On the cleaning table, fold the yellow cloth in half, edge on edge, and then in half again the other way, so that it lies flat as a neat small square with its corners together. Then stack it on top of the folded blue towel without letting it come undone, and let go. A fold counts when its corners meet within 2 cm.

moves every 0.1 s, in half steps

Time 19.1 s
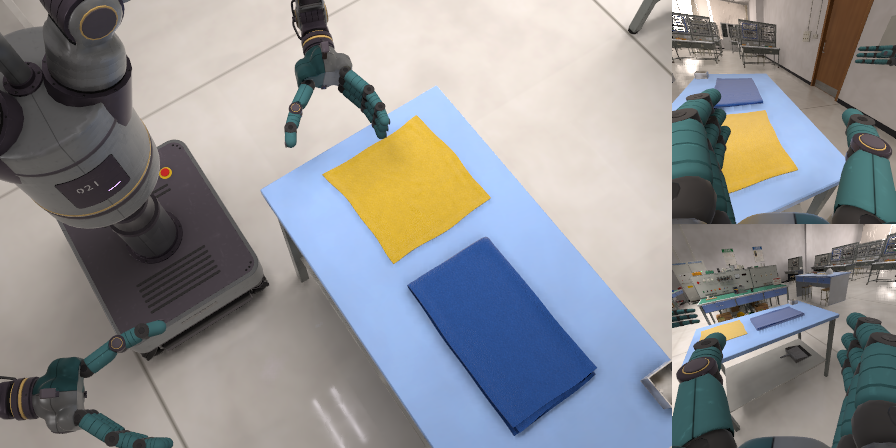C568 R392837293599507510509512401201t500381732i537616735m500616735r463616735e264728302 L485859453519508402402493480202t500620732i537383734m500383734r463383734e455742544

R498496501 L498496501
Li500497499r500497499
Li500483493r500483493
Li500472487r500472487
Li500463478r500463478
hold
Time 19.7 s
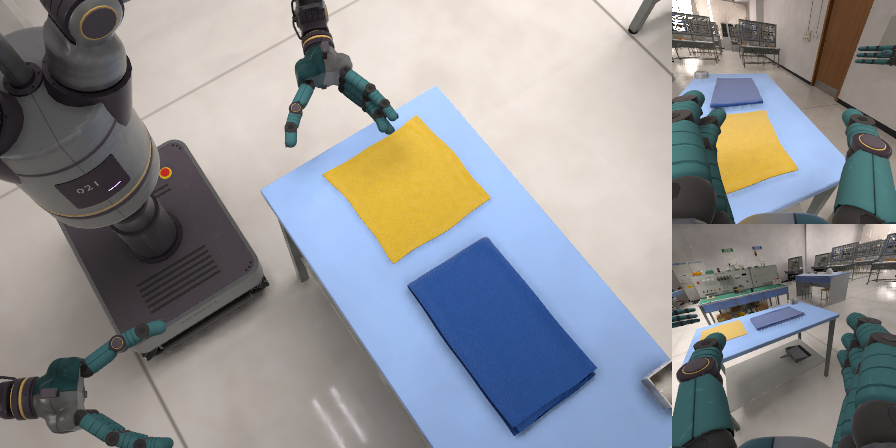C568 R392837293599508510509512401201t500381732i537616735m500616735r463616735e264727302 L485859453519508402402493480202t500620732i537355722m500383734r463355722e455742544

Li500480485r500480485
hold
hold
R496498500
Ri500504499r500504499
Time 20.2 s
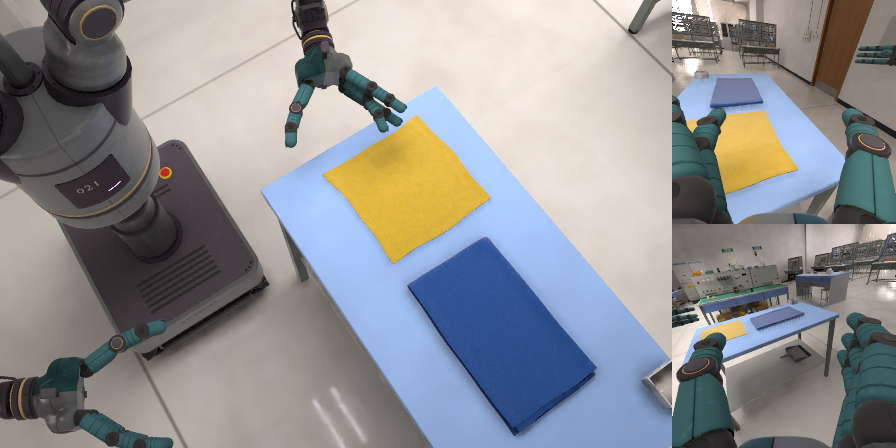C568 R392837293599508510509512401201t500381732i537616735m500616735r463616735e264727302 L485859453519508402402493480202t500619732i537336706m500383734r463336706e455742544

Ri500517493r500517493
Ri500528487r500528487
Ri500537478r500537478
Ri500527482r500527482
Ri500519485r500519485
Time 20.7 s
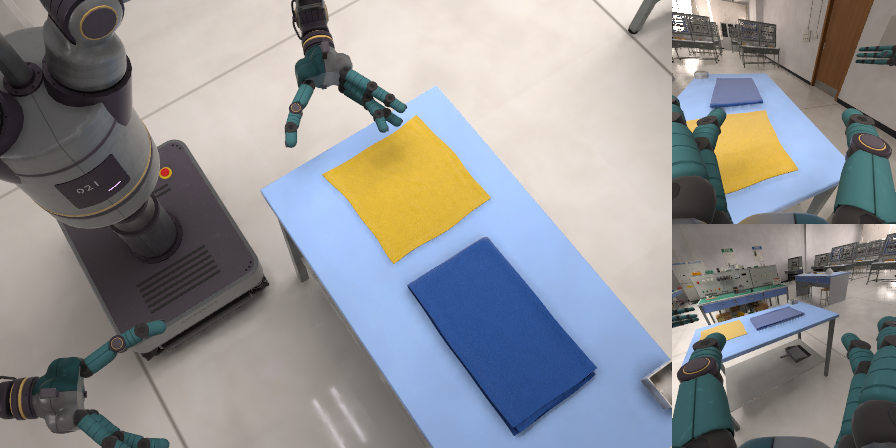C568 R392837293599508510509512401201t500381732i537654715m500616735r463654715e264728302 L485859453519508402402493480202t500619732i537336706m500383734r463336706e455742544

Ri500510492r500510492
hold
Rt500501500 Lm500501500
R500496504500498500500t500506500m500494500 L500496500501500502500t500494500m500506500
R506498510503496501500t500512500m500489500 L503494501505500504500t500488500m500512500
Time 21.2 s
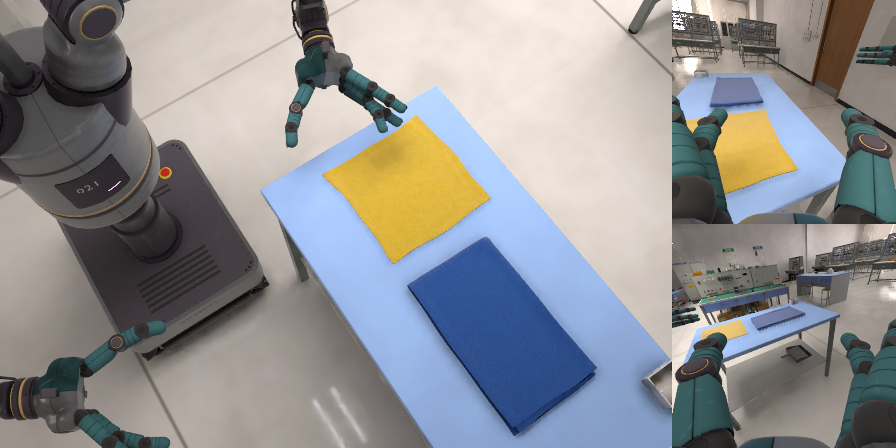C568 R392837294599508511510512401200t500384732i537664706m500612735r463664706e264727302 L485859453519508402402492480200t500616732i537336706m500388735r463336706e455742543

R514500517504492502500t500511500m500489500 L509494500510498510500t500489500m500512500
R519502521505488504500t500509499m500489499 L515492498514498513500t500491500m500511500
R526502529506484506500t500507499m500489499 L521492497517498518500t500493500m500511500
R531502535507482508500t500506500m500489500 L525492500521498520500t500494500m500511500
R537504541507480512500t500507500m500488500 L527490499524496521500t500494499m500511499
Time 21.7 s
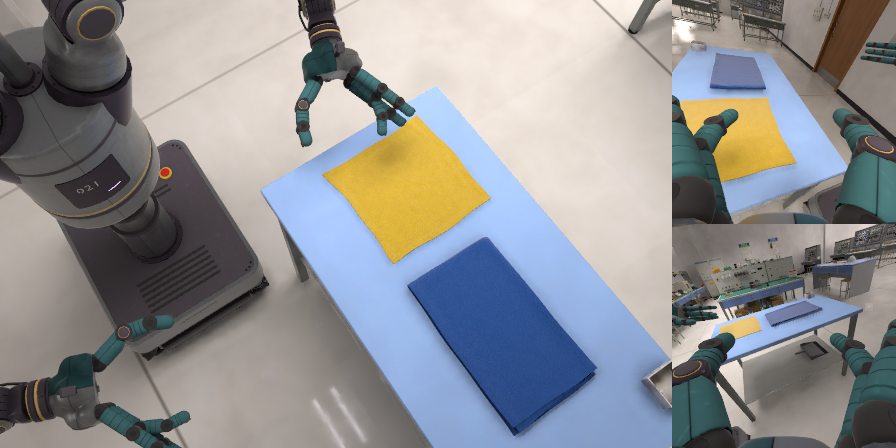C568 R399838300597511523520518404169t500397732i537664707m500595734r463664707e272727301 L490858453519523405405481476169t500603733i537336706m500405735r463336706e457728537

R541506543505480513500t500507500m500487500 L529490498526496522500t500493499m500511500
R543506547503478514500t500508500m500488500 L528492496528494521500t500492499m500512500
R543506547504478516500t500508500m500488500 L528494496527492519500t500491500m500513500
R543504547501478518500t500508499m500487500 L528494496527492519500t500491500m500512500
R544506549499478519500t500509500m500488500 L529494498528490516500t500491500m500512500
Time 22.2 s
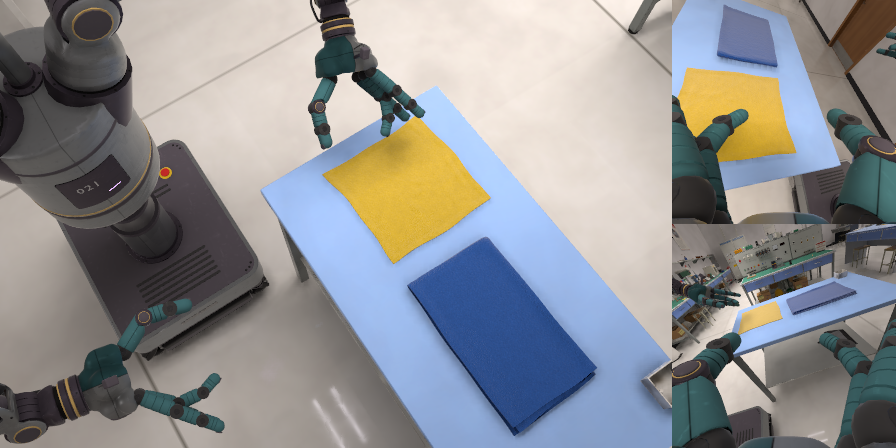C568 R411842315587523544538528412136t500410732i537664707m500574734r463664707e289723303 L499858452518551416413467462137t500590732i537336706m500425734r463336706e457708523

R547506549497480518500t500509500m500488500e583474520 L529494498528490516500t500491500m500512500
R547508549495480519500t500510500m500488500 L528496496528488516500t500490500m500512500
R547508549493482520500t500510500m500488500 L530498497527486515500t500490500m500512500
R546510552491482521500t500511500m500488500 L529498495528484512500t500489500m500512500
R549510553490482519500t500511500m500488500 L529498495528482512500t500489500m500512500
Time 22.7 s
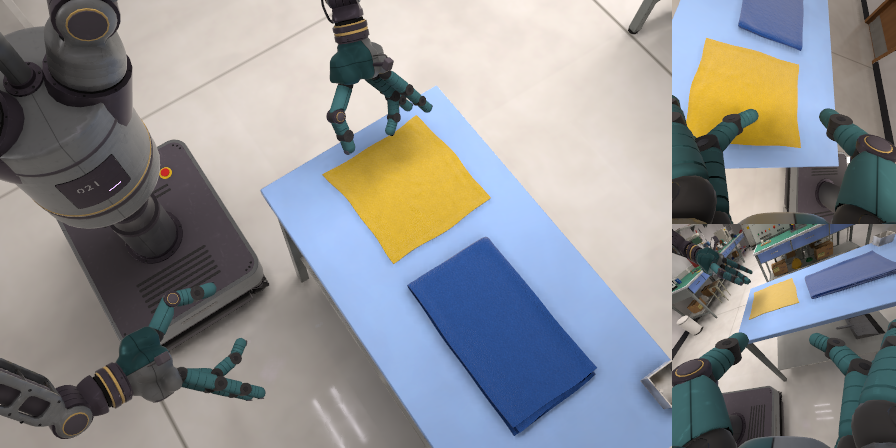C568 R424846329572539558548532418104t500423732i537664707m500556734r463664707e310716309 L508860451519571433425466443105t500577732i537336706m500444734r463336706e455693510

R551510556488484519500t500510500m500489500 L529500495527480510500t500490500m500512500
R551512556486484520500t500510500m500495500 L529502495524478509500t500490500m500505500
R552514558485486518500t500511500m500496500e590474552 L529502495524476509500t500488500m500504500
R552514558484488516500t500512500 L529502495523476508500t500488500m500502500
R550516559482488517500t500512500 L531504494522474506500t500488500
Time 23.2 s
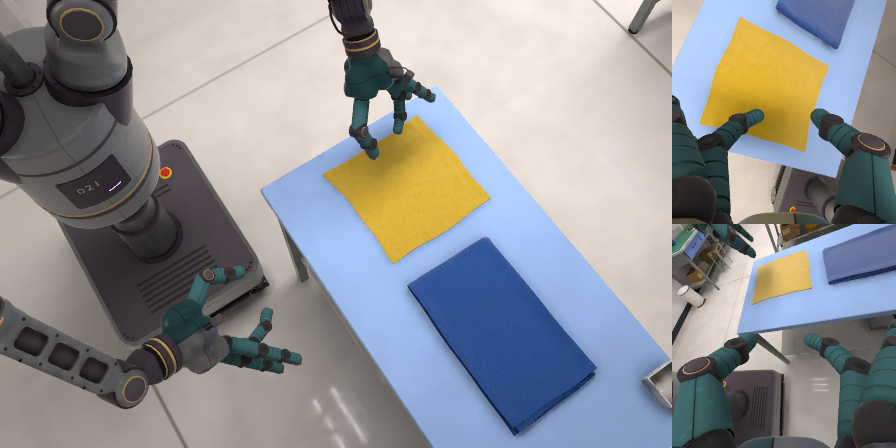C568 R438851344556556561554531422080t500439732i537664707m500547734r463664707e331710321 L517862451524585454444473421080t500561732i537336706m500452735r463336706e453685497

R551514556481490515500t500512500 L531506494520472502500t500488500
R552516558482490513500t500502499i500499500m500495499r500499500 L531506494519472501500t500497499i500501501m500506499r500501501
R546516557483492510500t500510498i500496504m500482496r500496504 L528506496519474501500t500490498i500505504m500519496r500505504
R540516551485494506500t500504500i500501499m500501500r500501499 L524506493516476500500t500496500i500501500m500499500r500501500e512504456
R536514544487496505500t500509499i500498502m500494499r500498502 L522506494513478499500t500491499i500501501m500505499r500501501e514504432
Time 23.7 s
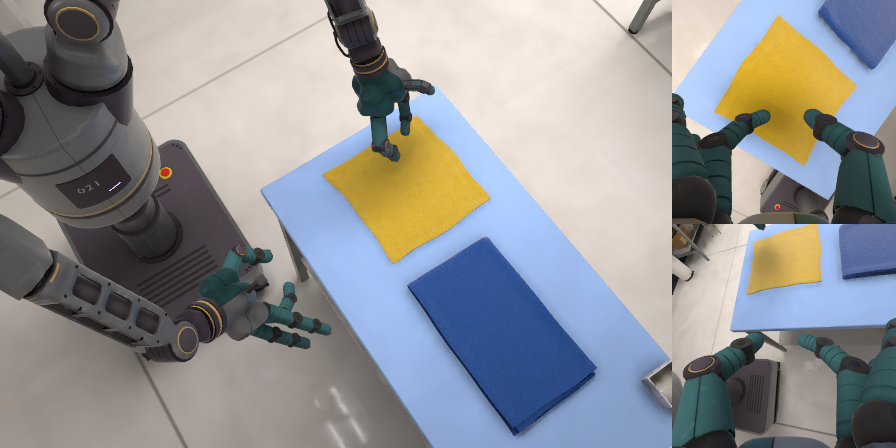C568 R451857359544570556557526422061t500450731i537663708m500540733r463663708e349706335 L525865450531592474467485407060t500549731i537339709m500461733r463339709e454683488

R532512539488498502500t500501501i500502498m500510502r500502498 L519506494510480497500t500500501i500496497m500489502r500496497e514504411
R528510537488498502500 L519504496510480497500
R525510536489498501500 L519504501510480497500
R528512537489498501500 L520504498510482494500
R531514538489500501500 L522506499510480494500
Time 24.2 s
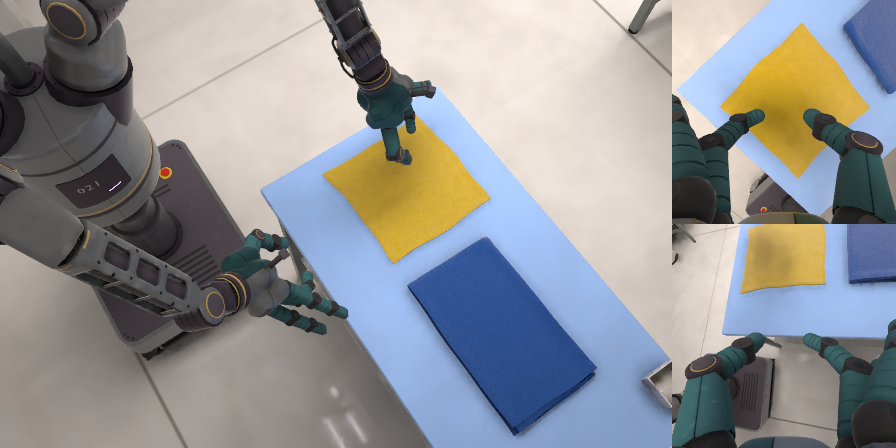C568 R458861367541575551558521422067t500451732i537664706m500546734r463664706e358705344 L530868450535593485483490402067t500549732i537337707m500453734r463337707e456684467

R534514540490500499500e539508540 L526506497512478493500
R538518547489500497500e539512540 L526510497512474493500
R542524554489500497500 L529512495513470490500
R544526558489500497500 L529514495514468488500
R544526558490502494500 L531514494514468485500e474572317
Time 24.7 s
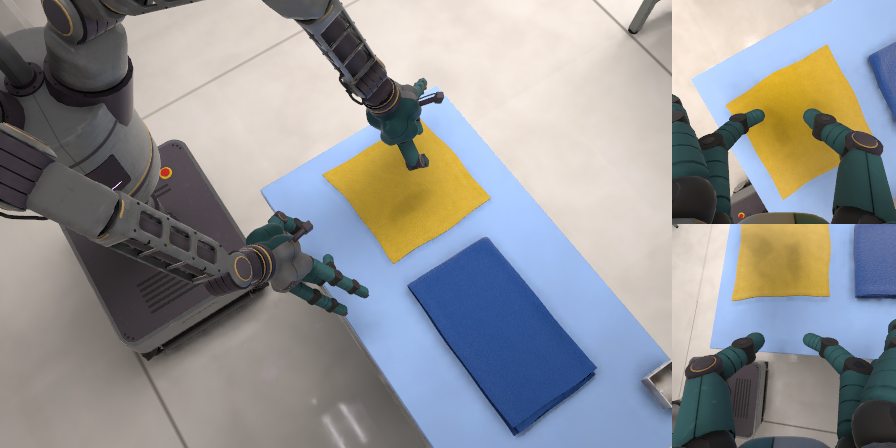C568 R470868380542579545559514421067t500451732i537664706m500546734r463664706e368708354 L537872449541591502508498400068t500549732i537337708m500453734r463337708e455691437

R544526558491502492500 L529516495513470483500e468588318
R543528556492504491500 L528516493512470481500e461596331
R543528556495504491500 L528516493511470480500e456604343
R543528556497504490500 L527518494511470480500e454614356
R543526551498504488500 L525518495509472479500e450618368
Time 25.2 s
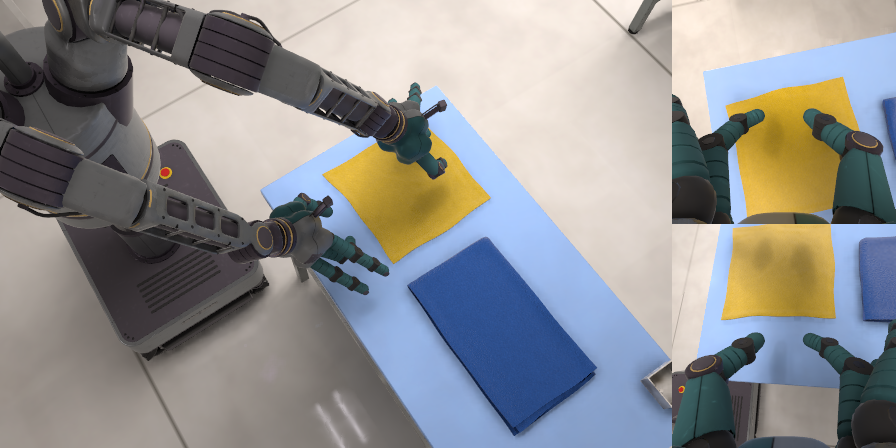C568 R483877395547579540558506419067t500451732i537664706m500546734r463664706e374717358 L545877449548585521537502407068t500549732i537337708m500453734r463337708e448710403

R537528548499504489500 L524518493509474479500e449622382
R532522539501504490500 L522516494509476479500
R526516534501504490500 L518514495508480482500
R518512524502504492500 L511512499505486485500
R513508518500504493500 L508508498505492488500
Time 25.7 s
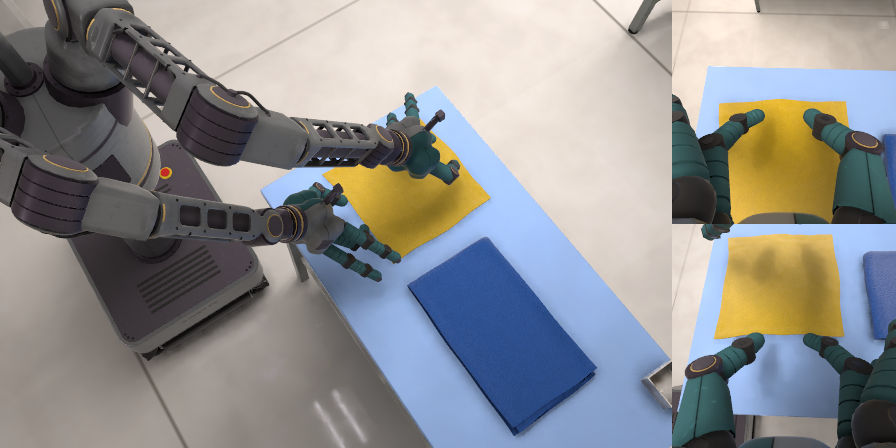C568 R491884405553576538557502418067t500451732i537664706m500546734r463664706e376731354 L551881448553577536556500417068t500549732i537337708m500453734r463337708e438731384

R508502509501502495500 L504502500504496491500
hold
hold
hold
hold
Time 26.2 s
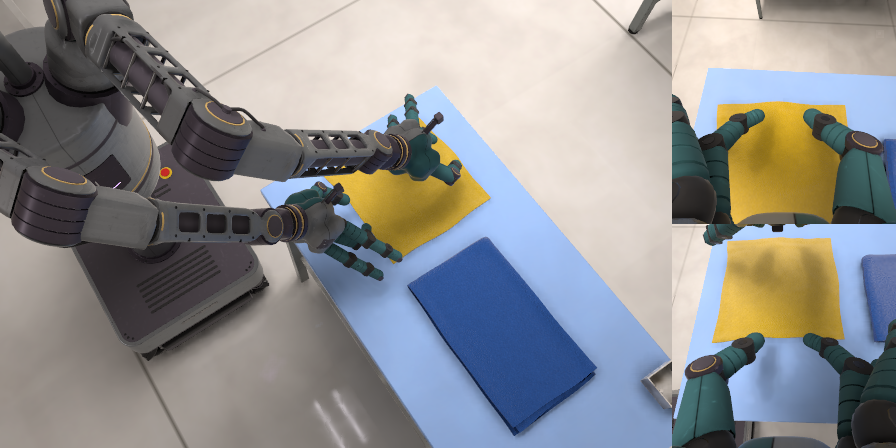C568 R493885406555574538556501417067t500451732i537664706m500546734r463664706e374734350 L552882447555574538558499418068t500549732i537337708m500453734r463337708e435736380

hold
R497494502 L497496502
R495494503 L495492503
R495494503
hold
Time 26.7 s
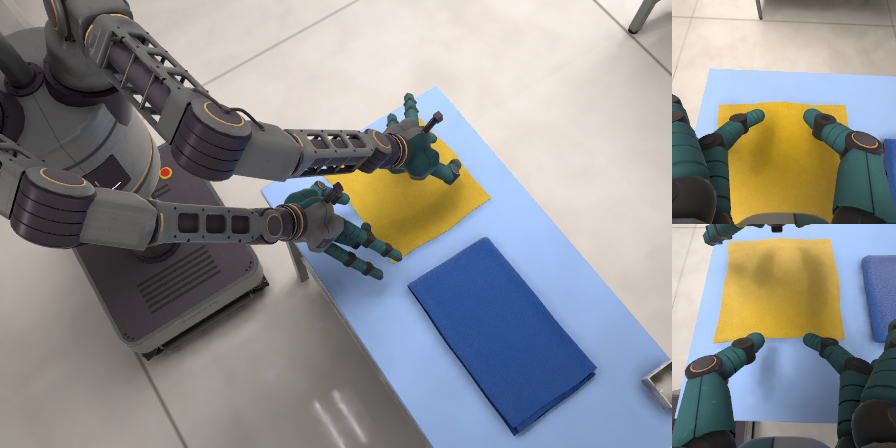C568 R493884407555574538556501417067t500451732i537664706m500546734r463664706e374735350 L552881448555574538558499418068t500549732i537337708m500453734r463337708e435736379

L498496501
hold
R497496502t500503500m500497500 Lt500497500m500503500
R499500505t500509500m500492500 L499500503498500501500t500491500m500509500
R500504507498500501500t500512500m500489500 L501504506t500488500m500512500
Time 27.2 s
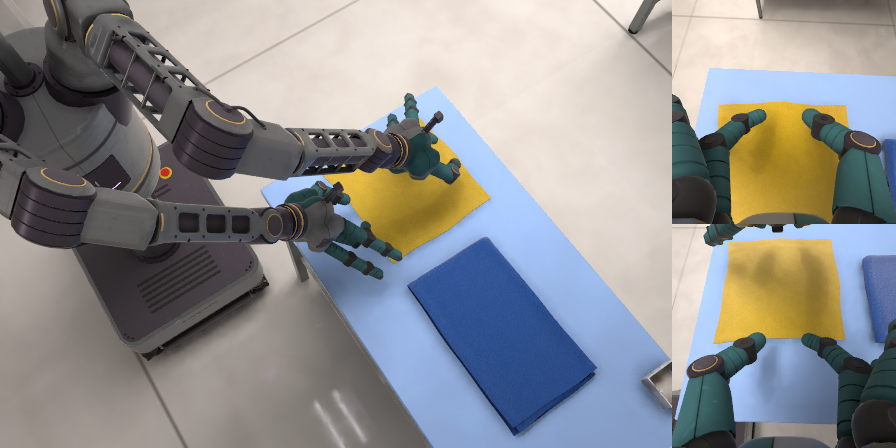C568 R493885407555574538556501417058t500455732i537664706m500542734r463664706e374735350 L552882448555574538558499418058t500545732i537337708m500458734r463337708e436736380

R503508510t500512500m500489500 L505508509499500503500t500488500m500512500
R505508513498502501500t500502500m500499500 L506510510t500499500m500501500
R504512516498502504500t500507498i500496504m500489497r500496504 L507512512498500501500t500492498i500502501m500511497r500502501
R505514518t500503500i500500501m500498500r500500501 L507514512497502502500t500497500i500499499m500502500r500499499
R509516520497500502500t500504500m500497501 L506516515498502504500t500496500m500503500
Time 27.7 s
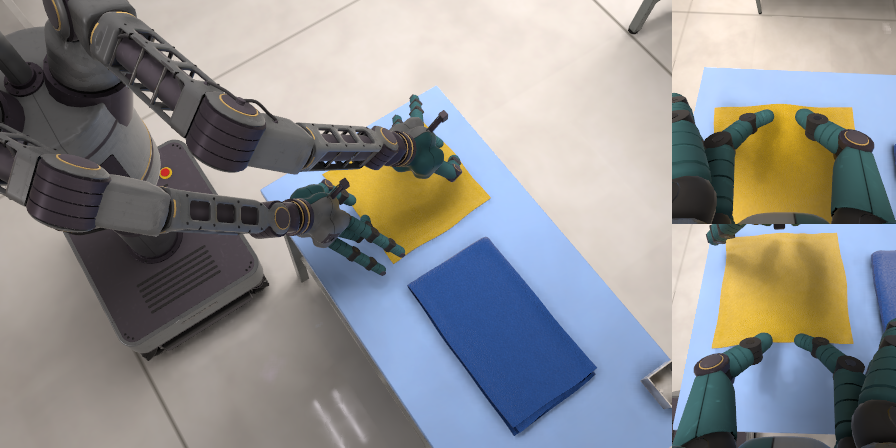C568 R495888411553576537555502417037t500465731i537663708m500530733r463663708e379736357 L555886450554576537558499418036t500535731i537341711m500470733r463341711e441737384

R508518518497500502500t500500501m500502501 L507518517498500504500t500501500m500498501
R508518518497502502500t500510497i500499501m500485495r500499501 L510518513497500502500t500491497i500499499m500515495r500499499
R507518517497502502500t500502500i500502498m500498500r500502498 L507518512497502502500t500498501i500497497m500501501r500497497
R504516511t500506498i500501499m500492498r500501499 L502516508497502502500t500494499i500499499m500507498r500499499
R503512510498500501500t500512496i500496503m500484495r500496503 L502512508t500487496i500502502m500517494r500502502
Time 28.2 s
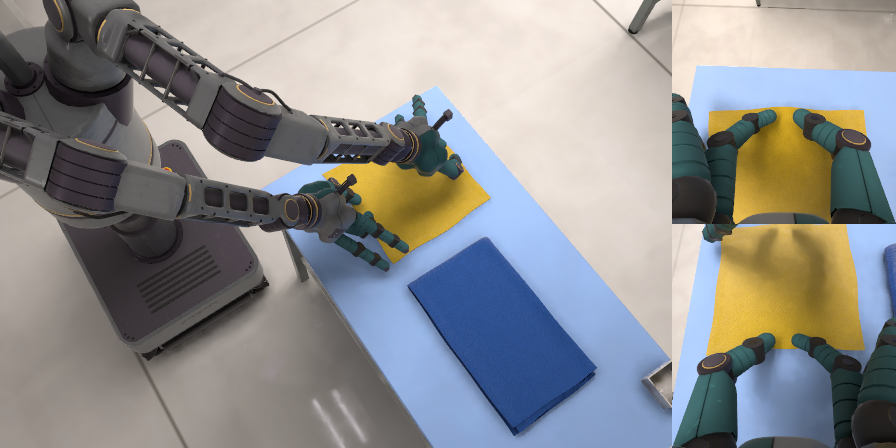C568 R498895415552578535555501416024t500471730i537660710m500524732r463661710e384738365 L557893454552578535557499418025t500530731i537340711m500476732r463340710e447740390

R500512507t500498501i500504496m500504502r500504496 L502510503498500501500t500502501i500495495m500496502r500495495
R499512507498502501500 L500512504t500505502
R501510502i500506494r500506494 L499510503i500494494m500486505r500494494
R499510503i500506494r500506494 L498510501i500494494r500494494
R497512502i500504496r500504496 L498510501i500496496r500496496e506524503
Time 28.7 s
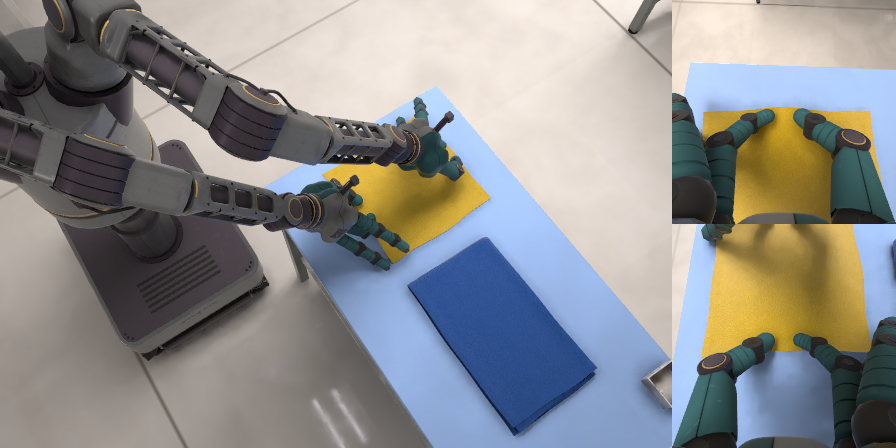C568 R498898416551579535555501416031t500469731i537657713m500529735r463657713e386741369 L558896455551578535557499418032t500531732i537341711m500471735r463341711e449743391

R498512504i500504497r500504497 L497510502i500496496r500496496e507522505
R497512502r500506495 L497510502e507522505
R497514502i500506494r500506494 L497512502i500496496r500494494e507522505
Rt500498501i500505496r500505495 L497512502499500503500i500496496r500493494e505516504
Rr500503497 Li500496496r500493493e505514504
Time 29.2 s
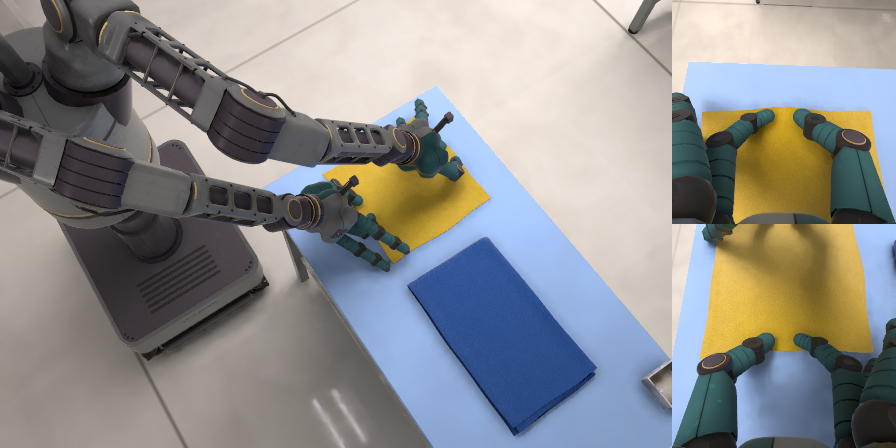C568 R499899416551578535555501416031t500469731i537663707m500529734r463661709e386743368 L558897455552578535557499418032t500531731i537344714m500471734r463339710e449745391

Rt500497502 L497512502t500502501i500496496r500493493e505512504
Li500491492r500495495e509512508
Rr500504496 Le510510510
R497514502r500504495 Li500491492m500499501e511506512
Rt500496502r500505495 Lt500503502i500494494r500495496e511506512
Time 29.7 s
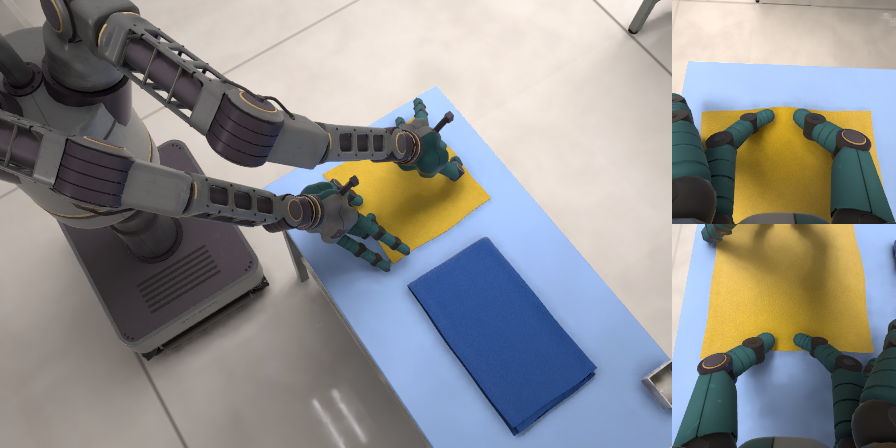C568 R499899416551578535555502416031t500469731i537664706m500529734r463661709e386743369 L558897455552578534557498418032t500531731i537340711m500471734r463338709e448746390

Rr500505494 Li500494494e512504514
Rr500506493 Lr500499498e512504514
Rt500496502m500501501r500506493 Li500494494e512504514
R497514502t500495502r500507492 Lt500504502i500494494e512502514
Rr500507492 Le512502514
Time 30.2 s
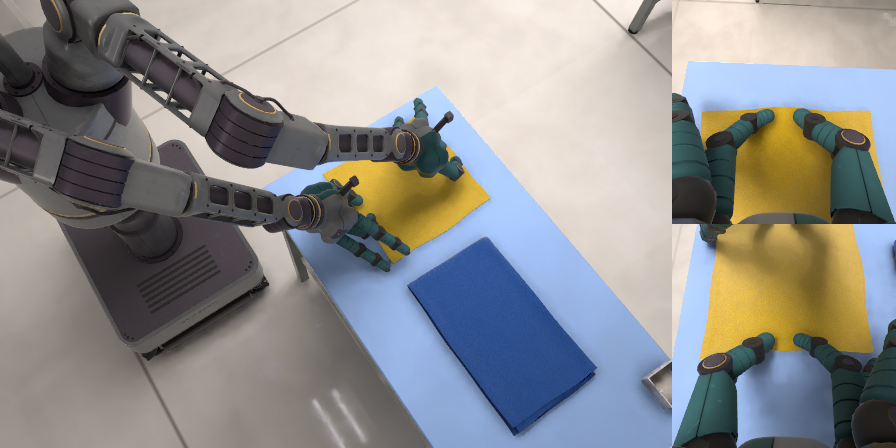C568 R499899416551578535555502416031t500469732i537664706m500529734r463661709e386743369 L558897455552578534557498418031t500531732i537341711m500471735r463336706e448746390

Rr500507491 Le513500515
Rt500495502r500507491 Le513500515
Rm500502501r500509489 L497512502501500502500t500505502e513500515
Rr500510488 Le513500515
Rt500494502r500510489
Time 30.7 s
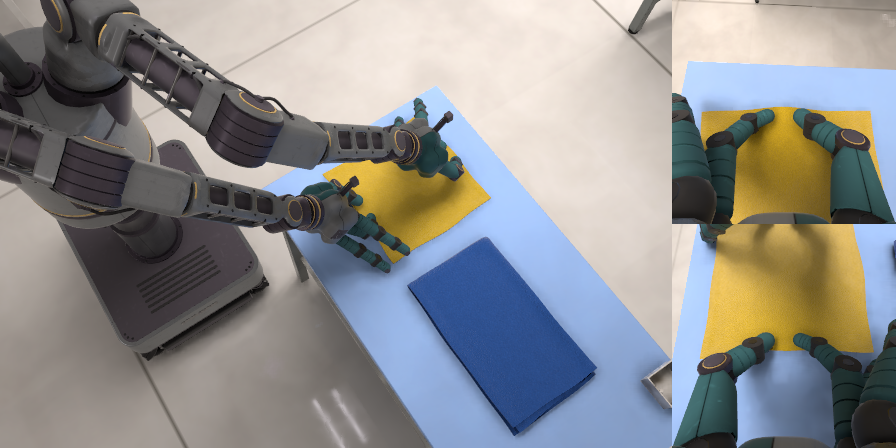C568 R499899416551578535555502416031t500469732i537664706m500529735r463665706e386743369 L558897455552578534557498418032t500531732i537341711m500471735r463336706e448746390

Rr500502497 Lt500505501
Rr500499500
R495510503m500503501 L497508502m500498500
R495506503t500501501m500498500r500503498 L496504500t500499501i500495495m500502501
Rt500509500m500491500 L497502499t500491500m500508500
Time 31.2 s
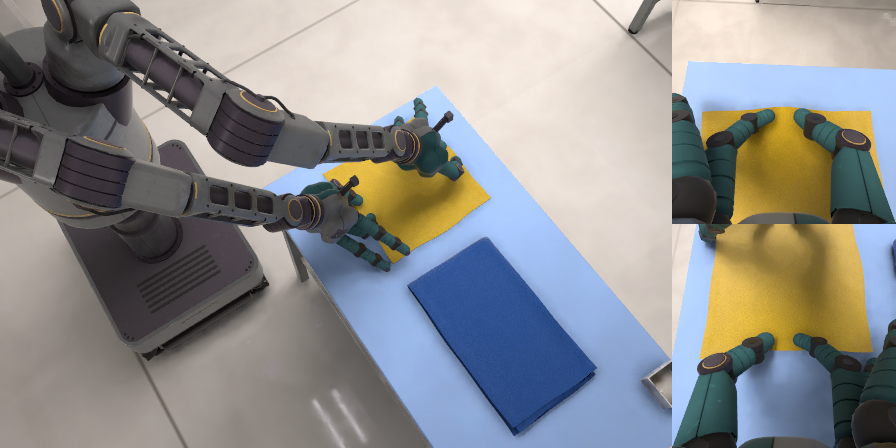C568 R499899416551579535555501416031t500468732i537664706m500528735r463660710e386743368 L558897455552578534557498418032t500532732i537341711m500472734r463336706e448746390

Rt500512500m500488500 Lt500488500m500511500
Rt500506498i500498502m500491497r500499500 L497504502t500498499i500495495m500502499r500500501
Rt500517494i500493506m500477490r500492506 Lt500489496i500497498m500517494r500502503
Rt500525489i500490508m500465482r500490508 Lt500480491i500502501m500531486r500508507
R497502499t500524490i500490508m500467484r500490508 L495500503t500473489i500507505m500538482r500510508
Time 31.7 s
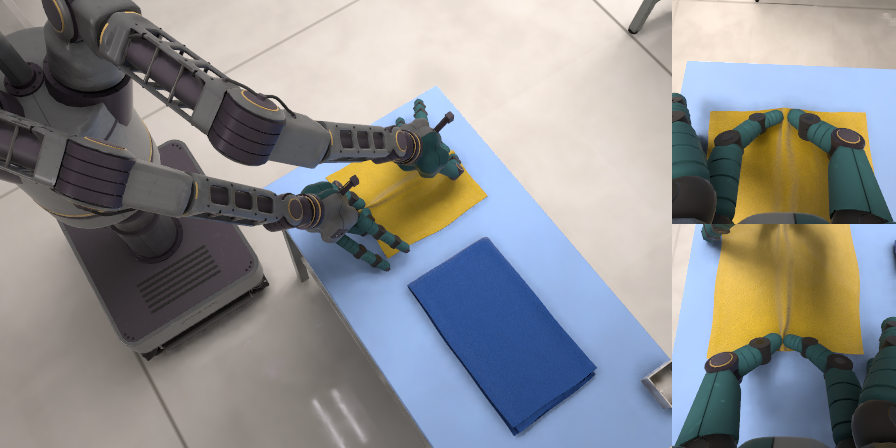C568 R499899416551579534555501416000t500482729i537656713m500511730r463659710e386743368 L558897455551579534557498418002t500519729i537343713m500489730r463340710e448745390

R496494500i500490508m500471486r500490508 L495492503t500477490i500510508m500532484r500510508
R497488502t500520491i500492506m500472486r500493505 L497484502t500480492i500508506m500527486r500505504
R495486503t500509495i500499501m500486493r500498502 L498482501t500491496i500501500m500514493
R495488503t500491500i500510492m500510501r500505496 L498484501t500509501i500490492m500490501r500494495
Rt500479502i500515488m500525504r500511491 Lt500520502i500484487m500475504r500490492
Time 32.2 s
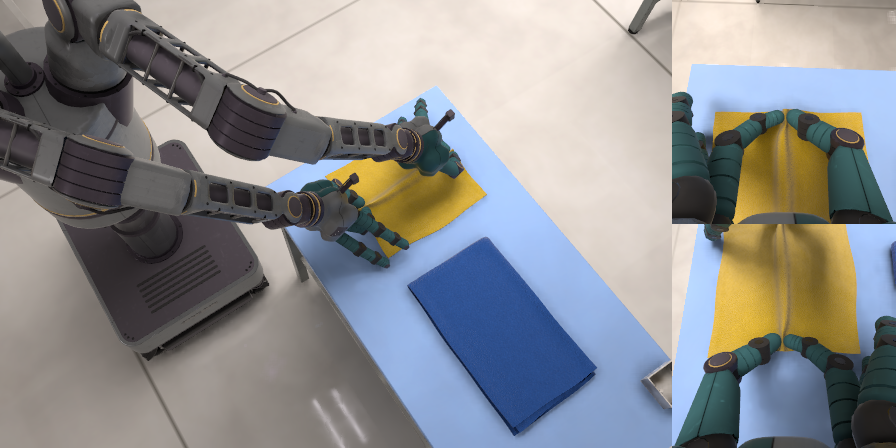C568 R499897416551579534554501416006t500479729i537655715m500514730r463656713e385741368 L558895455551579534557499418007t500521729i537345714m500486730r463343713e449742391

R497498499t500478503i500512490m500528505r500510492 L496498500t500522503m500472505
R497502499m500520503 Lt500516502m500480503
R496504500t500493501m500507501 L498502501t500507501m500493501r500499499
R496506500t500498500i500501499 L498504501t500502500
R496508500m500499500 L497508502m500501500
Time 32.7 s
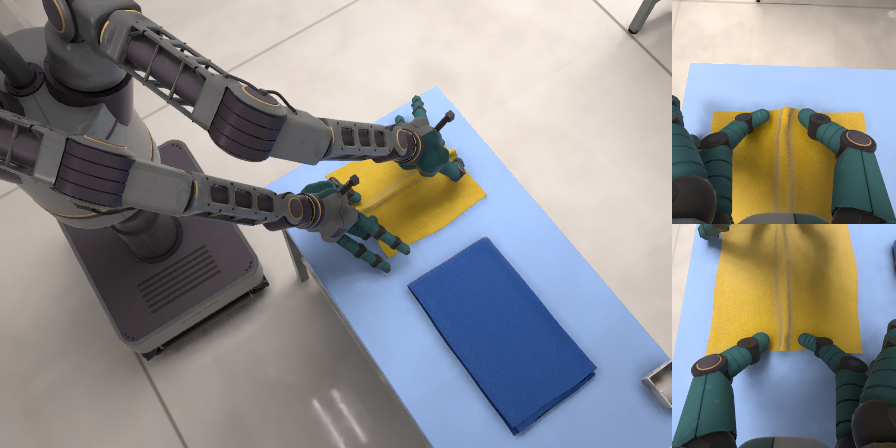C568 R499899416551579534555501416049t500460732i537664707m500538734r463664707e386742368 L558896455551579534557499418049t500540732i537336707m500462735r463337708e449743391

R497506502 L496508500
R496506500 L496504500r500498498
Rt500501500 L496504500
L498504501r500497497
Lm500501500r500498498
R497506502t500505500m500495500 Lt500496500m500505500
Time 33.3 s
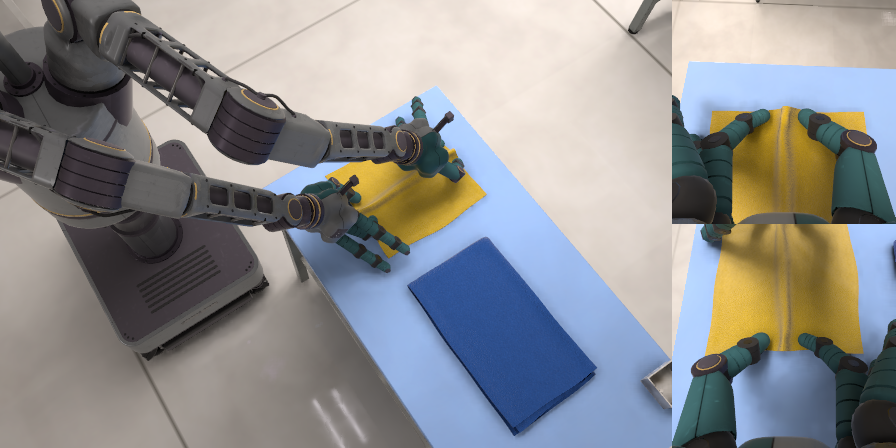C568 R499899416551578535555501416048t500460732i537664707m500537734r463664707e386743368 L558897455551579534557499418048t500539732i537336707m500463734r463339710e449745391

Lr500497497
Lt500496500m500505500
R496506500t500504500m500496500 Lt500496500m500505500
Rt500504500m500496500 Lt500496500
Rt500504500 Lt500496500m500504500
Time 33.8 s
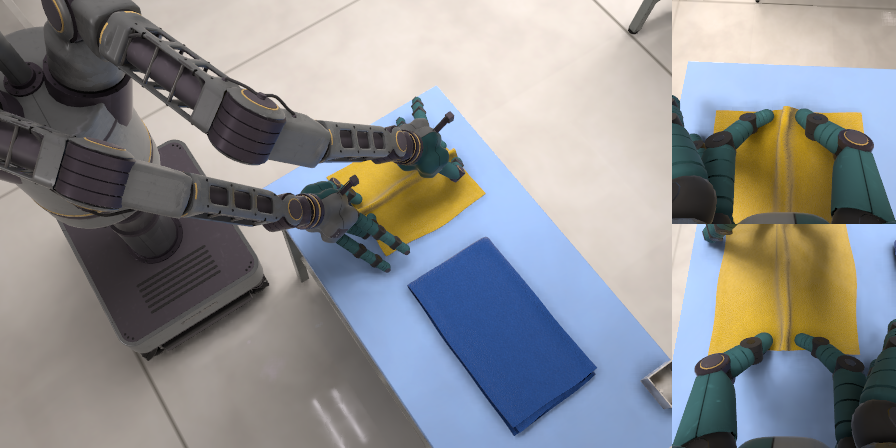C568 R499899416551578535555502416036t500466732i537664707m500531734r463664707e386743368 L558897455551579534557498418036t500534731i537336707m500470734r463340710e449745391

Rt500504501m500497501 Lt500496500m500504500
Rt500504500m500497501 Lt500496500m500504500
Rt500505500m500496501 Lm500504501
Rt500505500m500495500 Lt500496501m500504501
Rt500505500m500495500 Lm500504500
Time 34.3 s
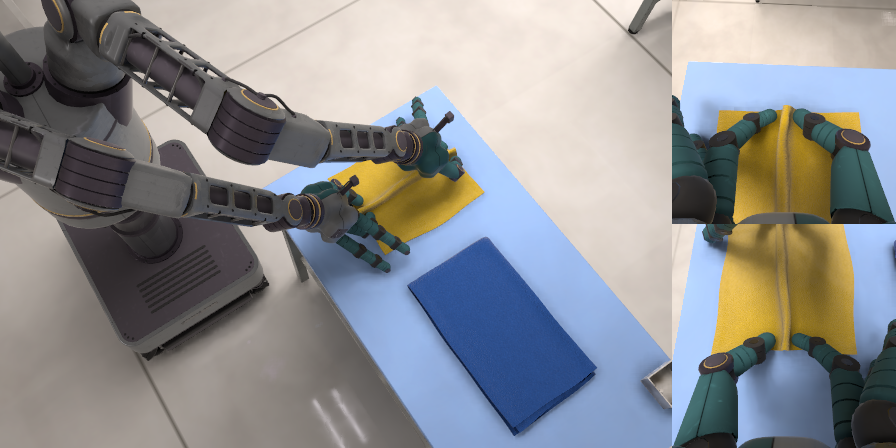C568 R499899416551578535555502416026t500471732i537664707m500525734r463664707e386743368 L558897455552579534557498418026t500530732i537336707m500476735r463340710e449745391

Rt500505500m500495500 Lt500496500m500505500
Rt500505500m500496500 Lt500495500m500505500
Rt500505500m500496500 Lt500495500m500505500
Rt500505500m500496500 Lt500495500m500505500
Rt500505500m500496500 Lt500495500m500505500
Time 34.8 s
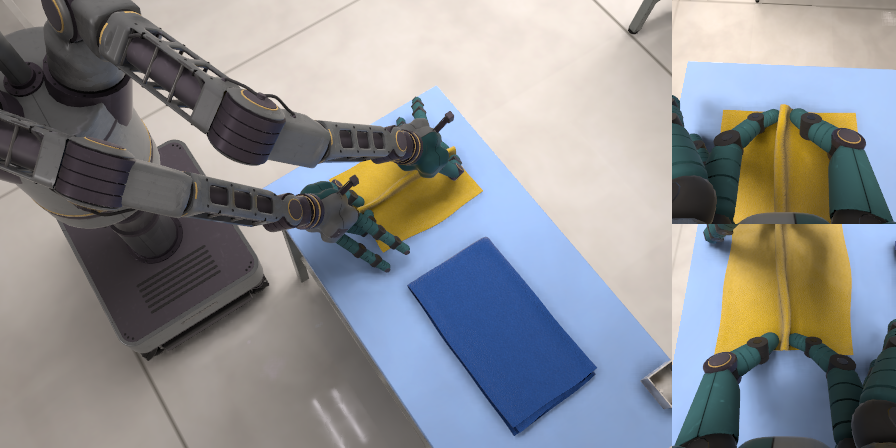C568 R498899416551578535555502416013t500477732i537664707m500519734r463664707e386743368 L558897455552579534557498418013t500524732i537336707m500483734r463340710e448745391

Rt500505500m500496500 Lt500495500m500505500
Rt500505500m500496501 Lt500495500m500505500
Rt500504500 Lt500495500m500505500
Rt500504500m500496500 Lt500495500m500505500
Rt500505500m500495500 L495504503t500500499m500505500
Rt500499500m500495500 Lt500498499m500503499
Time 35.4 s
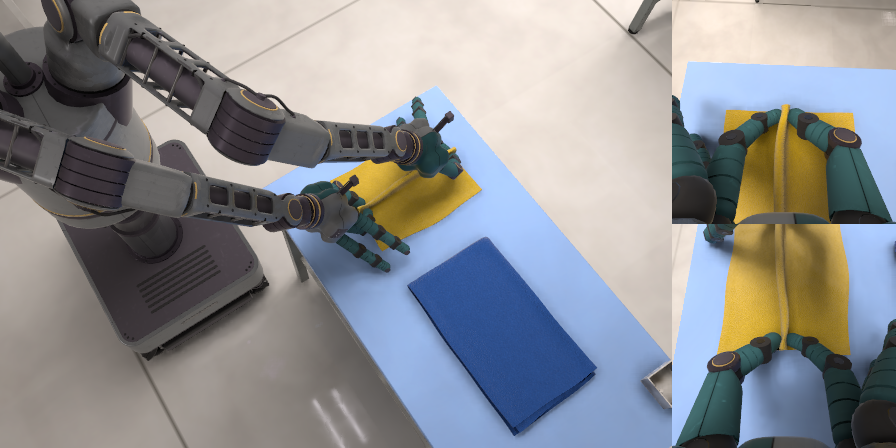C568 R498899416551578535555502416004t500481732i537664707m500514735r463664707e386743368 L558897455552579534557498418004t500521732i537336707m500488735r463340710e448745390

Rt500501499m500498499 Lt500487495i500505505m500518492r500499499
R497508499t500512495i500495504m500483492r500495504 Lt500477490i500510508m500531483r500504503
Rt500523490i500490508m500469484r500491508 Lt500471487i500510508m500539477r500509507
Rt500529487i500490508m500461478r500490508 Li500513510m500539478r500511508
Ri500490508m500461479r500490508 Li500507505r500510508
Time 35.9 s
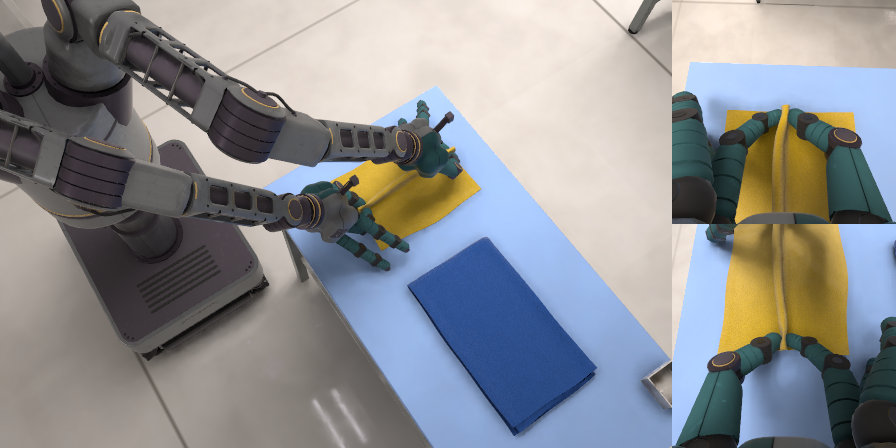C568 R499899416551578535555501416001t500483731i537656713m500512734r463659711e386743368 L558897455551579535557500418001t500519732i537353721m500490734r463348717e449744391

Ri500490507r500490508 Li500503502r500508506
R496502500i500489507r500490508 L500500500r500506505
R496496500i500489507r500490508 L500494500i500498499r500506504
R497486502i500489507r500490508 L499484498
R496472505i500489506r500490507 L499470498r500506504
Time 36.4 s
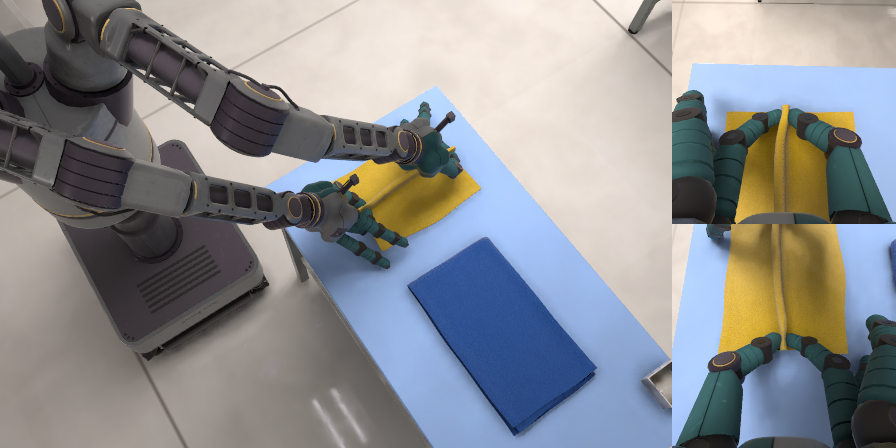C568 R499899416552579533554500416001t500483731i537642723m500512734r463652717e385741368 L558896455550579536557501418001t500519732i537360725m500490734r463354721e450741393

R493462504i500489506r500492506 L498460501i500499499r500506504
R494456501t500524489i500489506m500465482r500496502 L497456502t500478490i500501501m500532483r500506504
R496460500t500519492i500489505m500472487r500499501 L496460500t500483493i500504503m500524488r500507504
R497468502t500514494i500490504m500479491r500497502 L498466501t500487495i500506503m500518492r500505503
R497478499t500517493i500494502m500476489r500494503 L499478503t500484494i500501501m500522490r500502501
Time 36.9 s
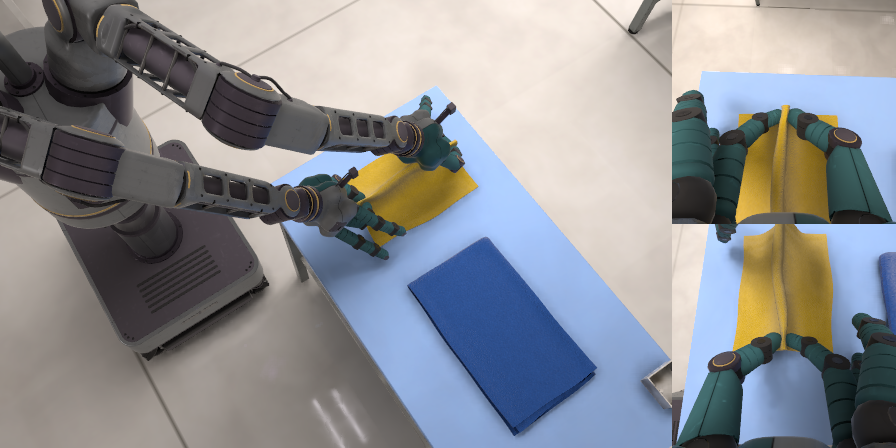C568 R498889416551579534554501416001t500483732i537623733m500512734r463640725e384733369 L558886455551579534557499418002t500520732i537362727m500490734r463365728e448733392

Rt500513495i500498501m500482492r500498501 L498488501t500487495m500519492r500501500
Ri500501500r500501499 Li500492495
Ri500502499r500498501 Lr500501500
Ri500502499r500497501 Lr500503501
Ri500502499 Lr500504502
Rr500497501 Li500495497r500505502
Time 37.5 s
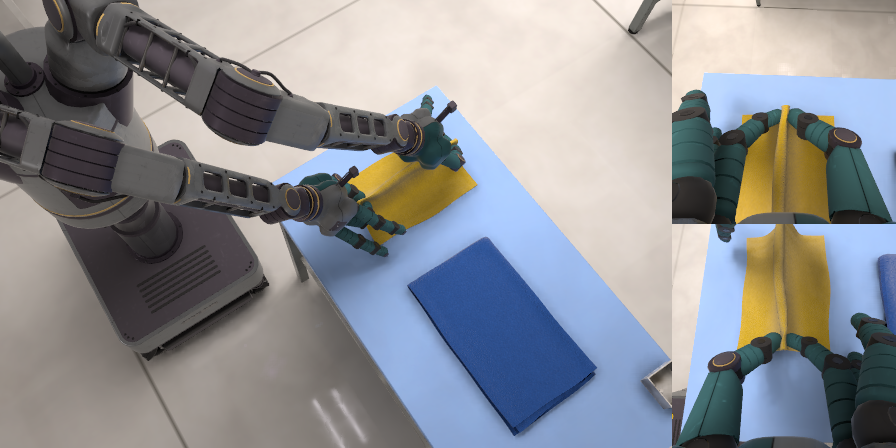C568 R498888416551579534555501416002t500482732i537622733m500513734r463634728e385731370 L558885455551579534557499418002t500520732i537363728m500489734r463368729e448732393

Rr500495502 L496496500r500505502
R497496499r500495502
Rr500495502 Lr500504501
R496496500r500495502
R496496500r500496502
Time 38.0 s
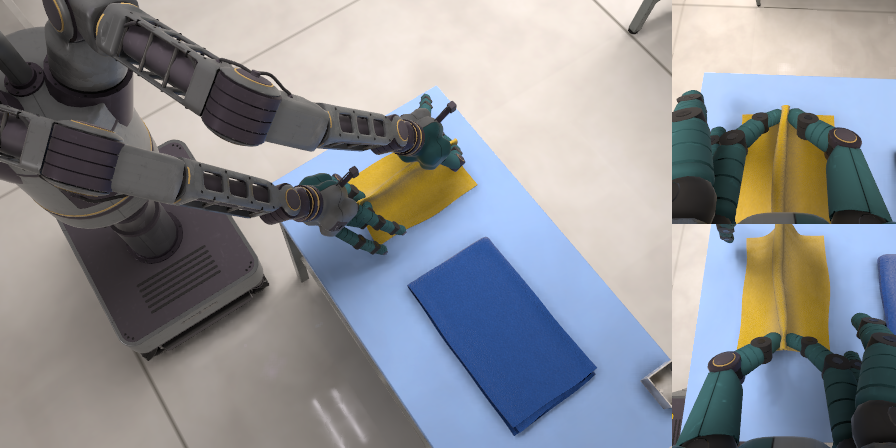C568 R499888416551579534555501416002t500482732i537623733m500513734r463628731e385731370 L558885455551579534557499418002t500520732i537359725m500489734r463375732e448732393

hold
hold
hold
hold
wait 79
R484488509 L487488510502500499500
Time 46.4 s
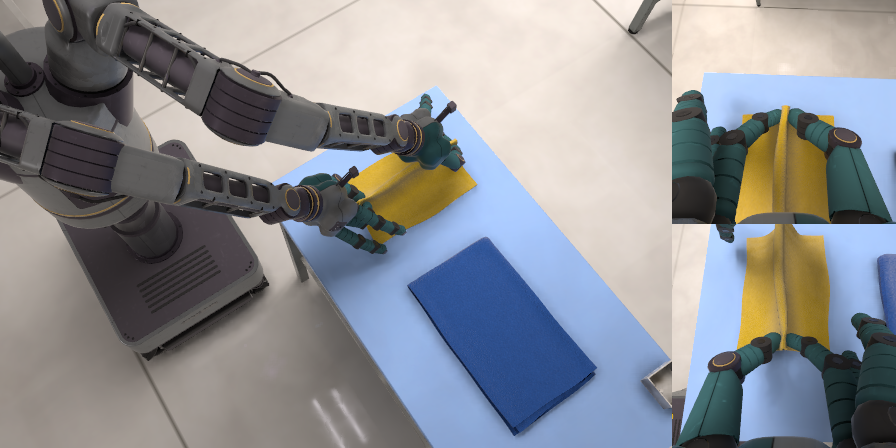C568 R498888416551579534554501416002t500482732i537623733m500512734r463625732e384731370 L558885455551579534557499418002t500520732i537359725m500490734r463376732e448732393

R472480520499500498500 L475480521504502500500
R458470531 L463468532504502500500
R444466539501498497500t500515494i500501500m500480491 L452460541505500501500e485482490
R438460549t500517493m500476489e454524416 L445456550505500501500t500484493m500522489
R435460551501498497500t500520491m500472486e456524426 L441456554505500501500t500481492m500526487
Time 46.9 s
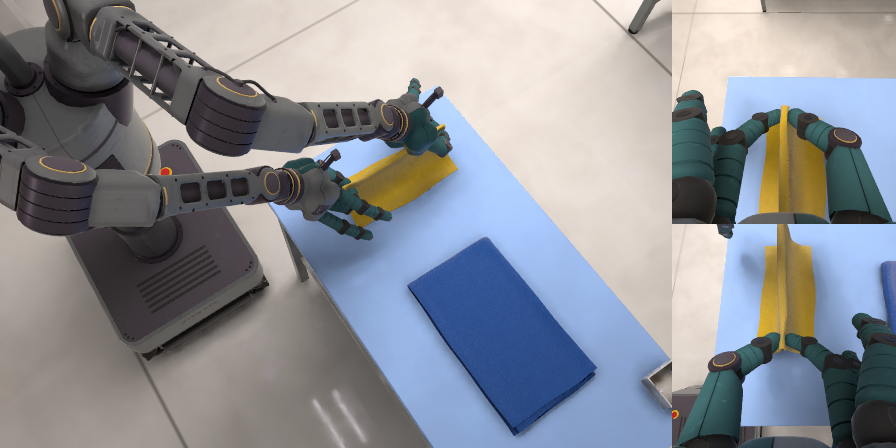C568 R488880424553578533554499416001t500482732i537624732m500512734r463624732e374733350 L548878464551578537556502417002t500520732i537359725m500490734r463376732e441730386

R436460553t500522490m500468484e467516450 L441454554505500501500t500479491m500530485
R438458554503496498500t500525488m500465481e472506463 L446454554505498501500t500476489m500534482
R450456545t500527487m500461479 L456452548505498501500t500474488m500537480
R462456538502496499500 L466450538506498503500t500473487m500539478
R475452526 L480448525508500502500
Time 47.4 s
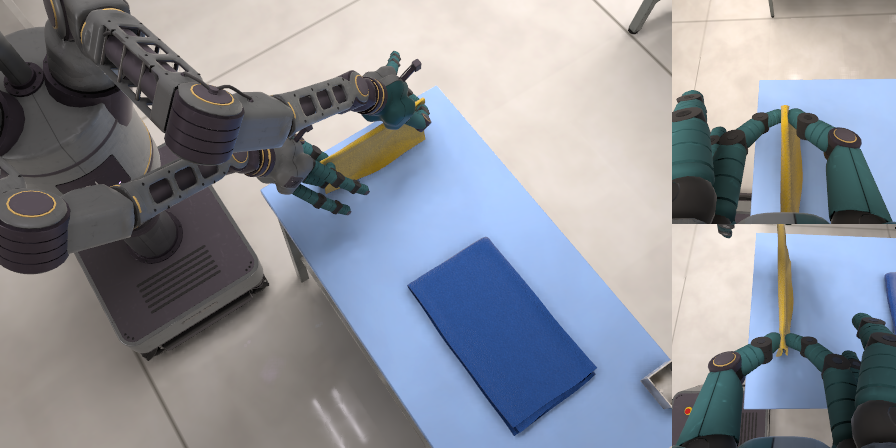C568 R475868436555577533555497416001t500483732i537624732m500512734r463624732e366735340 L536866476551577539555505417001t500519732i537359725m500490734r463376732e434725382

R485454513502498499500 L489450513
R503470489 L506468490
R517494469 L521490468503498501500
R528514456e508484514 L530512455
R530526451t500524489i500499500m500465482r500499500e509496511 L532526452
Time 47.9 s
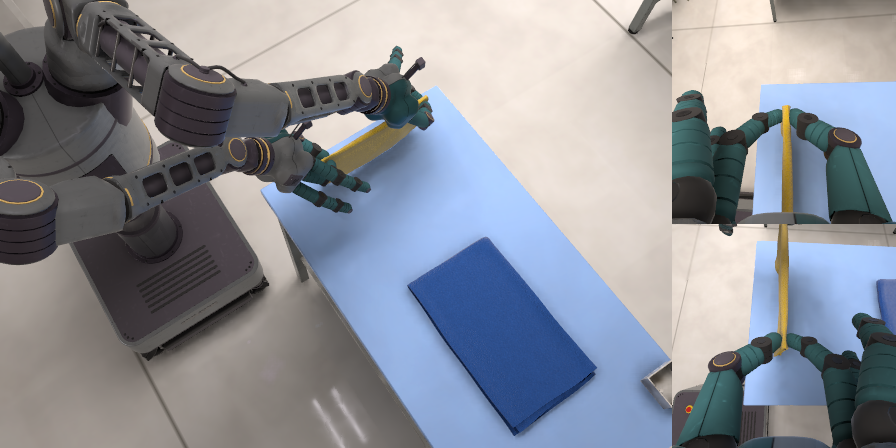C568 R476863434555577534555497417001t500483732i537624732m500512734r463624732e365728341 L537860473550576541555508417001t500519732i537359725m500490734r463376732e434717384

R529538449t500527487m500462479e514510513 L531538453t500475488m500536480r500501501
R528546447500500500500e518520515 L528546452t500480491i500501501m500529485r500504502
R528550447i500501500e522524518 L530548451t500485494i500503501m500521490r500507503
R529550446r500501500e524524521 L530550448t500486494i500501500m500520491r500503501
R530550448 L531548450i500501500r500499500
